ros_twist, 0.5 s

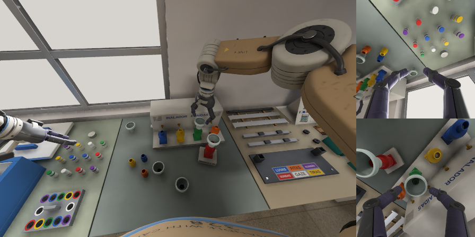R 497 -172 187, 1 0 -100, 78 62 1, 59, tips 0 -38 146, 0 37 146. L 411 381 222, 36 -22 -91, 52 85 0, 30, tips 0 24 146, 0 -23 146. Base. Head -7 45. Camera 99 -8 609, 69 -9 -72, -12 -99 0

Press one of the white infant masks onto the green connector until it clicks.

right_twist: {linear: {x: 0.000, y: 0.000, z: 0.000}, angular: {x: 0.00, y: 0.00, z: 0.00}}
right_gripper: {position: 0.041}
right_thumb: {thumb_x: 0.000, thumb_y: 0.016, thumb_z: 0.000}
right_index: {index_x: 0.000, index_y: -0.016, index_z: 0.000}
left_twist: {linear: {x: 0.000, y: 0.000, z: 0.000}, angular: {x: 0.00, y: 0.00, z: 0.00}}
left_gripper: {position: 0.030}
left_thumb: {thumb_x: 0.000, thumb_y: 0.000, thumb_z: 0.000}
left_index: {index_x: 0.000, index_y: 0.000, index_z: 0.000}
cmd_vel: {linear: {x: 0.000, y: 0.000}, angular: {z: 0.000}}
head: {pan: 0.00, tilt: 0.00}
